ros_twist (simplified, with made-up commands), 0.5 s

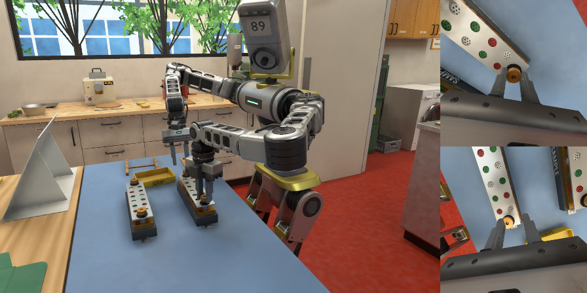R 368 -71 129, 2 25 -97, 100 -10 0, 34. L 358 147 87, 0 0 -100, -47 88 0, 25. Base. Camera 629 908 513, -37 -87 -31, -92 40 -1

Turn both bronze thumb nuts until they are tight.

right_twist: {linear: {x: -0.006, y: -0.011, z: -0.002}, angular: {x: -0.25, y: -0.07, z: 1.39}}
right_gripper: {position: 0.034}
left_twist: {linear: {x: 0.000, y: 0.000, z: 0.000}, angular: {x: 0.00, y: 0.00, z: 0.00}}
left_gripper: {position: 0.000}
cmd_vel: {linear: {x: 0.000, y: 0.000}, angular: {z: 0.000}}
